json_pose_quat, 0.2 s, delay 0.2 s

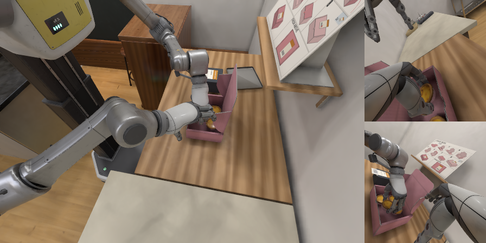R 581 -154 1036, 27 27 -93, 65 66 38, 104, tips 9 -10 133, 25 113 135, 6 113 135, -12 113 131. L 569 1 890, 6 3 -100, -33 94 1, 49, tips 13 -17 134, 25 -80 135, 7 -84 135, -11 -77 131. Base. Camera 642 -453 1478, -18 56 -81, 96 27 -3
{"right": {"position": [0.581, -0.154, 1.036], "rotation": [0.074, 0.372, 0.908, 0.177], "gripper": 0.104, "thumb": [0.009, -0.010, 0.133], "index": [0.025, 0.113, 0.135], "middle": [0.006, 0.113, 0.135], "ring": [-0.012, 0.113, 0.131]}, "left": {"position": [0.569, 0.001, 0.890], "rotation": [0.033, -0.166, 0.986, 0.009], "gripper": 0.049, "thumb": [0.013, -0.017, 0.134], "index": [0.025, -0.080, 0.135], "middle": [0.007, -0.084, 0.135], "ring": [-0.011, -0.077, 0.131]}, "base": [0.000, 0.000, 0.000]}

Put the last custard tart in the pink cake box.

{"right": {"position": [0.581, -0.154, 1.037], "index": [0.025, 0.112, 0.135]}, "left": {"position": [0.570, -0.006, 0.853], "rotation": [0.035, -0.166, 0.985, 0.009], "gripper": 0.034, "thumb": [0.010, -0.023, 0.133], "index": [0.025, -0.076, 0.135], "middle": [0.007, -0.083, 0.135]}}
